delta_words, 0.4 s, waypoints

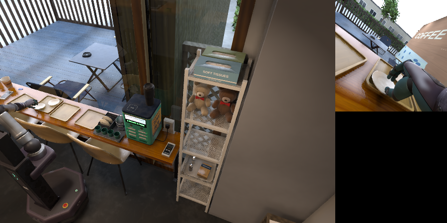R -1303 1417 1593, 17 90 40, 33 -43 84, 22, tips 15 29 124, 23 65 125, 7 66 125, -10 40 66, -22 39 60. Base. Camera 1474, 0 68 73, 100 0 0

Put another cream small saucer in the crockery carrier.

R left 8 down 23 near 16 tipaway 9 tipright 3 close 1t500500500i500499500r500500500l501500499 B500500500
